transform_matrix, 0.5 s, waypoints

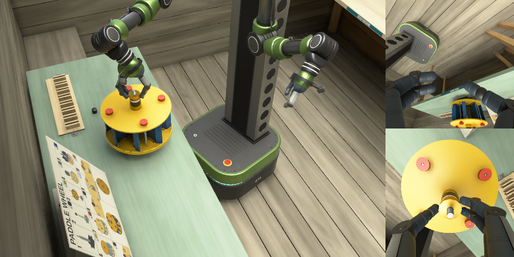R 651 118 235, 0 0 -100, 65 -76 1, 37, tips 0 -28 145, 12 27 147, -12 27 147. L 235 479 202, 18 -30 -94, 87 50 0, 45, tips 0 32 129, 12 -30 130, -12 -31 131. Base. Camera 1231 1142 1230, -45 -54 -71, -76 64 -1
right matrix: 0.756 0.654 0.003 0.651 0.654 -0.756 -0.004 0.118 -0.001 0.005 -1.000 0.235; gripper: 0.037; thumb: 0.000 -0.028 0.145; index: 0.012 0.027 0.147; middle: -0.012 0.027 0.147
left matrix: -0.466 0.867 0.176 0.235 0.814 0.498 -0.297 0.479 -0.346 0.005 -0.938 0.202; gripper: 0.045; thumb: 0.000 0.032 0.129; index: 0.012 -0.030 0.130; middle: -0.012 -0.031 0.131
base: 0.000 0.000 0.000

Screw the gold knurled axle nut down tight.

right matrix: 0.988 0.156 -0.001 0.651 0.156 -0.988 -0.004 0.119 -0.002 0.004 -1.000 0.235; gripper: 0.018; thumb: 0.000 -0.017 0.142; index: 0.012 0.019 0.144; middle: -0.012 0.018 0.144
left matrix: -0.466 0.867 0.176 0.234 0.814 0.498 -0.298 0.479 -0.346 0.005 -0.938 0.202; gripper: 0.046; thumb: 0.000 0.033 0.130
